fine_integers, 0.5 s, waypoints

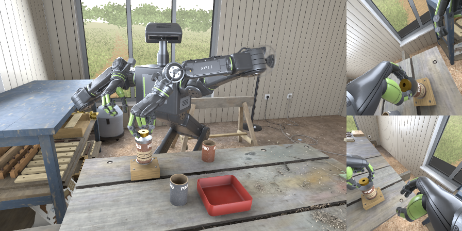R 403 56 190, 7 51 -86, 99 -13 0, 34, tips 15 22 124, 24 72 125, 6 71 125, -10 40 66, -22 39 60. L 460 228 161, -1 0 -100, -89 46 1, 29, tips 16 -25 124, 24 -68 125, 6 -69 125, -10 -42 56, -22 -42 51. Base. Camera 943 647 441, -80 -50 -33, -53 84 2
40317,5556,18984,-20538,-17961,-5678,3431,1497,2192,12447,2371,7152,12535,598,7095,12541,-1001,3974,6639,-2165,3870,5982,46018,22764,16138,16256,-26811,-54,2881,1569,-2457,12437,2359,-6804,12496,628,-6871,12520,-977,-4200,5599,-2196,-4189,5087,0,0,0

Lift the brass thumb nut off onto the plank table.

40292,5608,19017,-20540,-17969,-5690,3465,1510,2163,12451,2377,7098,12542,595,7115,12547,-1029,4018,6614,-2140,3863,5974,46316,22719,16331,26412,-16905,-85,1346,1593,-3771,12140,2256,-6216,12401,611,-6088,12230,-982,-4282,5567,-2163,-4197,5067,-16,1,-2
